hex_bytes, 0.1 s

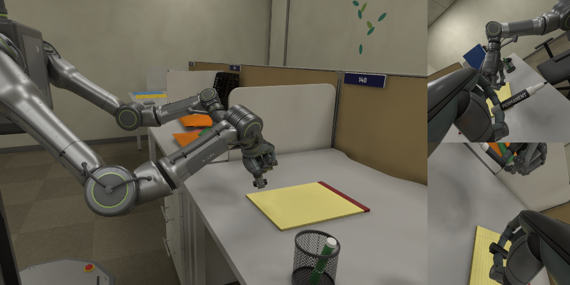R 141 368 791, 34 94 -5, 13 0 99, 4, tips 20 39 128, 22 69 129, 7 54 74, -12 52 66, -27 50 60. L 43 321 974, 14 91 -39, -38 42 82, 3, tips 21 -39 128, 22 -66 130, 8 -53 75, -12 -51 67, -26 -49 61. Camera 437, 0 29 96, 100 1 0

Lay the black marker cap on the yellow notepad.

6FD80289A8438118D0FFF800800800800800800800800800800800800800800800800800800800800800FFF800800800800800800800800800800800800800800800
